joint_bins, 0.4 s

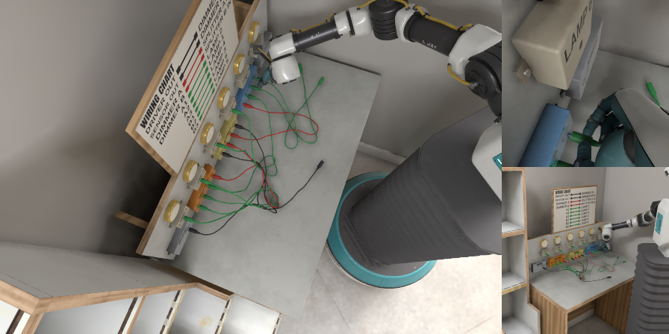R joints -11 62 70 -143 64 -33, 309 -645 848, 54 -15 -83, -72 -59 -36, 0, tips 17 36 106, 18 57 108, 6 45 63, -10 43 57, -22 42 51. Torso joints 449. Base. Camera 581 -51 1985, -8 -28 -96, -89 46 -6

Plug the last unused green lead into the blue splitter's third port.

137 125 119 126 127 119 0 128 129 127 128 128 128 128 128 127 128 128 127 128 128 128 128 128 128 128
